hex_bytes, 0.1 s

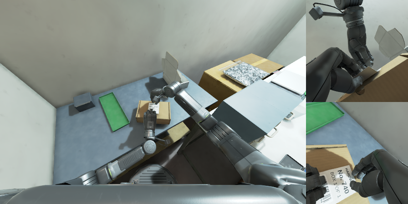R 13 554 464, -7 100 0, -64 -5 77, 10, tips 14 34 124, 21 59 125, 4 60 125, -13 60 122, -28 63 110. L 0 568 384, 0 45 89, -6 89 -45, 0, tips 16 -40 123, 21 -51 125, 4 -51 125, -12 -48 121, -27 -48 109. Base. Head 0 50. Camera 664, 0 77 64, 100 0 0

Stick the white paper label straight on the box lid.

80C7FE85D800800800E3D800800800800800800800800800800800800800800800800800800800800800FFF800800800800800800800800800800800800800800800800800800800800
